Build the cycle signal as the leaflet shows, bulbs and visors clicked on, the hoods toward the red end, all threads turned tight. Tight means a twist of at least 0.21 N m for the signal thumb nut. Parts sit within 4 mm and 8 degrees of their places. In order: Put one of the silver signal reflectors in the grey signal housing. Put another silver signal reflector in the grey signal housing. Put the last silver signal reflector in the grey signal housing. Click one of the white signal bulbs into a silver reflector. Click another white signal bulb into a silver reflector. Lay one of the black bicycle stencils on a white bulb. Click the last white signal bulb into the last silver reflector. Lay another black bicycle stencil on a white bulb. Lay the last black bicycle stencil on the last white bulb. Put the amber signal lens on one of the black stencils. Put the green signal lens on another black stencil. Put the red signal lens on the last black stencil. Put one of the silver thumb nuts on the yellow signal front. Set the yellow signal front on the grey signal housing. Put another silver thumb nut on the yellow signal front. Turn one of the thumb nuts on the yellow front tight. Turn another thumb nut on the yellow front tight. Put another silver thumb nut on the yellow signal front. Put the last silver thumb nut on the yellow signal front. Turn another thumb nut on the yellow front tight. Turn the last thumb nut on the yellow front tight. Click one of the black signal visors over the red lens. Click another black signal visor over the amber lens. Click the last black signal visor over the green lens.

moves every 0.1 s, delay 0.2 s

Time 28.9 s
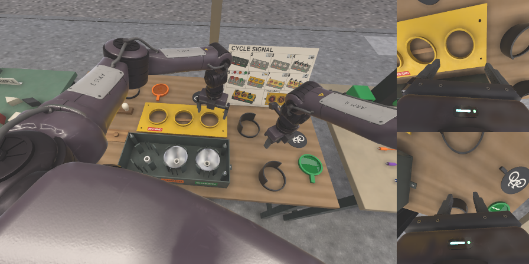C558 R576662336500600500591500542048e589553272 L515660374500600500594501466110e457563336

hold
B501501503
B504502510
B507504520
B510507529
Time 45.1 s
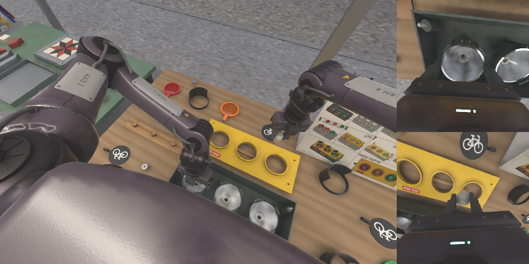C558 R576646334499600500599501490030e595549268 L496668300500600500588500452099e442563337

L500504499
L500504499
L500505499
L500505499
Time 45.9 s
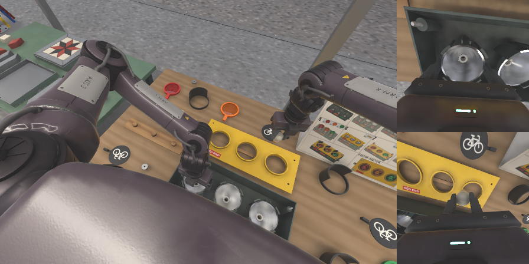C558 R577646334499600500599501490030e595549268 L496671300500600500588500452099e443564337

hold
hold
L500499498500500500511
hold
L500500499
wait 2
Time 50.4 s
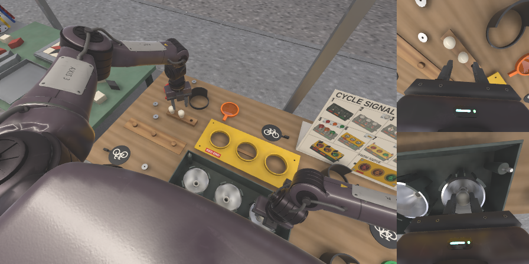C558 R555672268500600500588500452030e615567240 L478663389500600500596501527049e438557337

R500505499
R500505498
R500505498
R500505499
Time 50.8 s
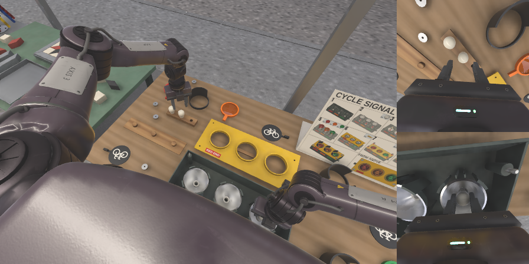C558 R555674268500600500588500452030e614569240 L478663389500600500596501527049e438557337

R500499499
hold
R500500499
hold
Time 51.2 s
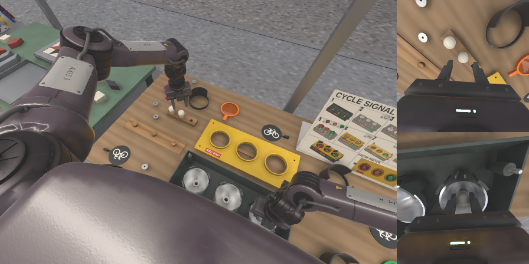C558 R555675268500600500588500452030e614569240 L478663389500600500596500527049e438557337

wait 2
R500500499
R500503499
R500507499
R500509499
R500512499
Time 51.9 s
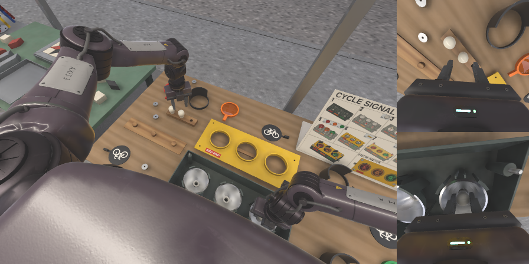C558 R555675268500600500588500452030e614569241 L478663389500600500596500527049e438557337

hold
hold
R500506499
R500501499
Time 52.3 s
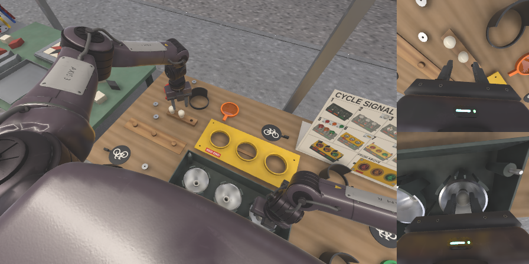C558 R556676269501600500588500452030e614569241 L478663390500600500596500527049e439557338

R500499499
hold
hold
hold
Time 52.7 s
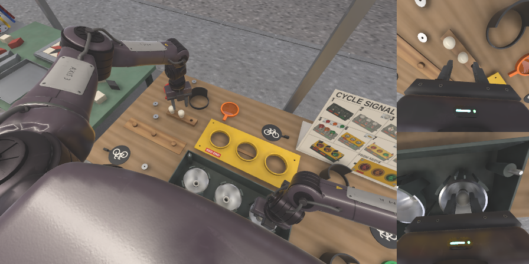C558 R555675268500600500588500452030e614569240 L478663389499600500596501527049e438557337

R499499499500500500510
R499499499500500500508
hold
hold
hold
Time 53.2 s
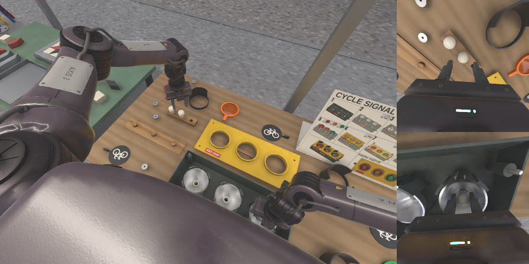C558 R555676268500600500588500452030e614569240 L478662389499600500596501527049e438557337

hold
R501498499 L500502498
R501487499 L501518498
R501473499500500500540 L501534498
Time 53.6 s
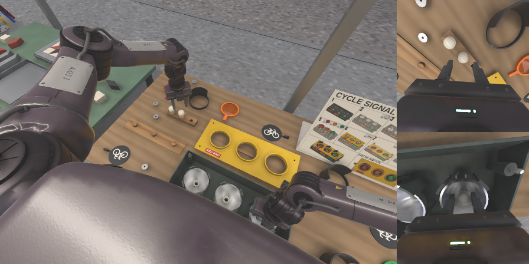C558 R555675268500600500588500452038e614569240 L478663389500600500596500527049e438557337

R501460499500501500540 L500533497
R505454498500503500540 L500522497501500499476
R522463496500510500540 L500510498
R540479494500517500540e518478459 L499502498
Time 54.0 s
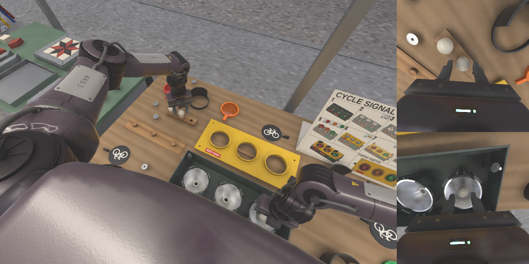C558 R556659268500600500587500450038e617561237 L478676388500600500596500527049e443565336

R551495492500521500540
R554505492500523500540 L501498498
R554509493500524500532
R554510494500523500500
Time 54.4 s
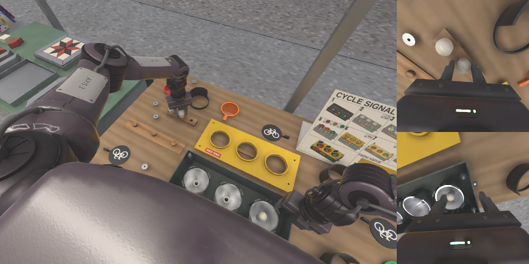C558 R576655265500600500568500427091e623555217 L478677389500600500596500527031e443566337

R553509494500523500500
R553508493500523500500 L499499499500500500492
R553508493500523500500
R553509493500523499500 L499499498
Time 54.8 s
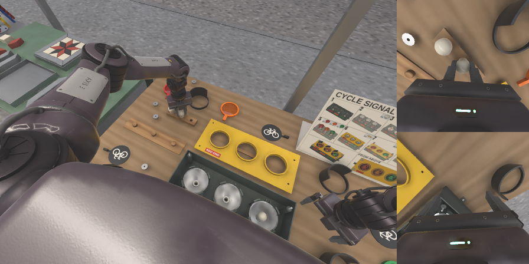C558 R601659262499600500537500407110e623554201 L478677389500600500596500527031e443566336

R553509494500523499500e500497496
R553508493500523500500
R553507494500523500500
R552508493500523499500
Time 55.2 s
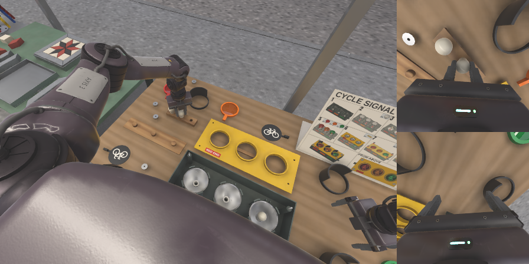C558 R625663259499600500502500400110e622553197 L478677389500600500596500527031e443565337

R552508495500523499500
R552509494500523500500
R553509494500523499500
R552509494500523499500
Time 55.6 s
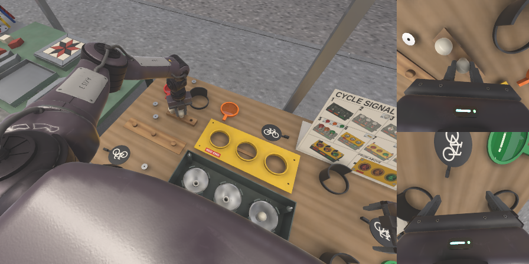C558 R649667256499600500466500406110e623555201 L478677389500600500596500527031e442565337

R543513494500519499500
R532516495500514499500
R517510497500508499500
R504502499
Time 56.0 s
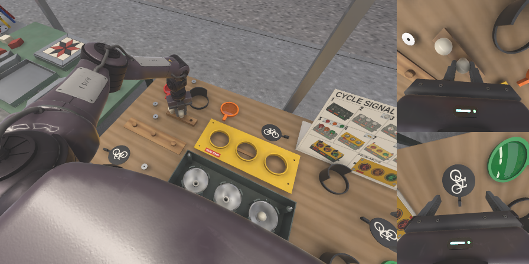C558 R668674254499600500440499420110e622562211 L478677389500600500596500527031e442565336

hold
hold
hold
hold
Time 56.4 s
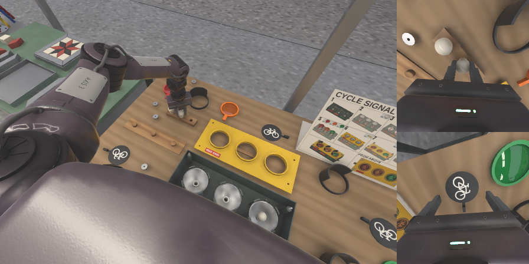C558 R669674254500600500439500421110e622562212 L478677389500600500596500527031e442565336

L499500500
R498499499 L498500500
hold
hold
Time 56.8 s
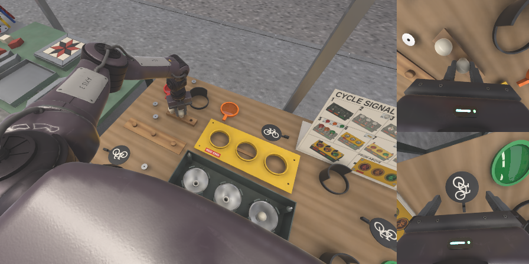C558 R669675254500600500439500421110e622562212 L478677389500600500596500527031e442566336

hold
R500514499 L499489499
R502527499 L499479497
R501526500 L502469488500502500500
R500517500500500500483 L504464475499506500500
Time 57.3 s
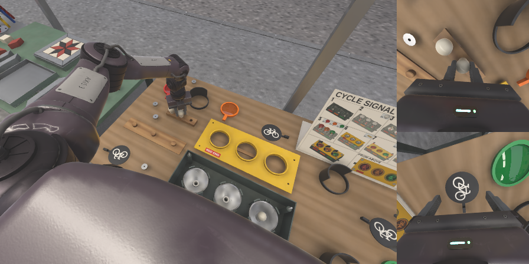C558 R670679253500600500439500421110e621567217 L478674389500600501596500527031e440563337

R498508499 L506467462499510500500
L508474452500512500500e478481496
L511481447500513500500e483488496
L512485446499514500500e487493496
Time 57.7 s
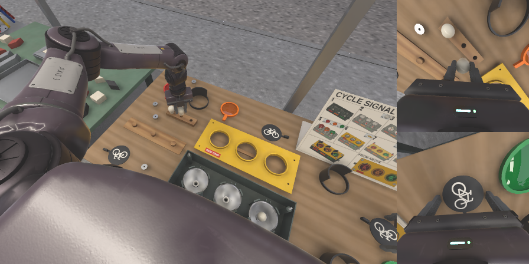C558 R671686254500600500439500421110e619571220 L480660376500600500599500516031e427553335

L512487446499514500500
L511487446499514500500
R499500499500500500493 L511487445499513500500
R499500499500500500504 L511487445500513500500
